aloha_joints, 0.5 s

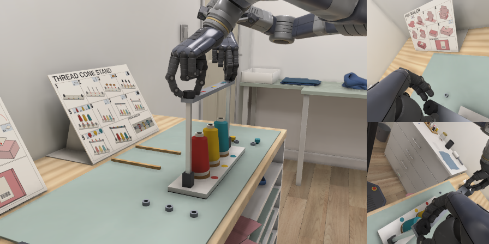R joints 31 84 -76 84 117 -88 -64, 428 -46 250, 0 1 -100, -49 87 1, 30, tips 14 24 124, 24 69 126, 6 69 125, -10 41 66, -21 39 59. L joints 56 99 -86 121 66 -106 115, 425 266 250, 2 0 -100, -60 -80 -1, 30, tips 15 -24 124, 24 -70 126, 7 -70 126, -10 -40 66, -21 -39 59. Torso joints 620. Base. Camera 117 961 372, 40 -88 -25, -91 -42 0
[0.969, 1.729, -1.497, 2.115, 1.148, -1.844, 2.005, 0.32, 0.015, -0.024, 0.124, 0.024, -0.070, 0.126, 0.007, -0.070, 0.126, -0.010, -0.040, 0.066, -0.021, -0.039, 0.059, 0.539, 1.470, -1.320, 1.465, 2.036, -1.532, -1.120, 0.32, 0.014, 0.024, 0.124, 0.024, 0.069, 0.126, 0.006, 0.069, 0.125, -0.010, 0.041, 0.066, -0.021, 0.039, 0.059, 0.620, 0.000, 0.000, 0.000]

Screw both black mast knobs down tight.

[0.927, 1.722, -1.501, 2.075, 1.176, -1.903, 2.083, 0.22, 0.015, -0.026, 0.125, 0.024, -0.059, 0.126, 0.007, -0.065, 0.125, -0.010, -0.040, 0.065, -0.021, -0.040, 0.059, 0.501, 1.472, -1.315, 1.420, 2.046, -1.590, -1.198, 0.09, 0.015, 0.032, 0.124, 0.024, 0.062, 0.125, 0.007, 0.062, 0.125, -0.010, 0.040, 0.066, -0.021, 0.040, 0.059, 0.620, 0.000, 0.000, 0.000]
